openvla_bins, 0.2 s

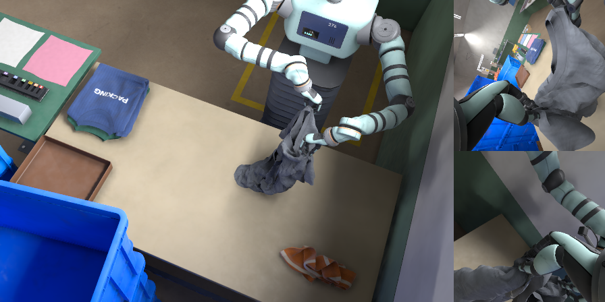R 311 -153 1733, -12 60 79, 89 42 -18, 0, tips 13 30 105, 18 41 105, 5 43 106. L 291 5 1650, -14 67 73, 94 33 -12, 0, tips 13 -31 105, 19 -43 106, 2 -45 105. Base. Camera 2671, 5 -47 -88

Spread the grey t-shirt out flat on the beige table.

129 125 121 128 128 128 0 128 128 128 128 128 128 128 128 128 128 124 121 128 128 128 0 128 128 128 128 128 128 128 128 128 128 128 128
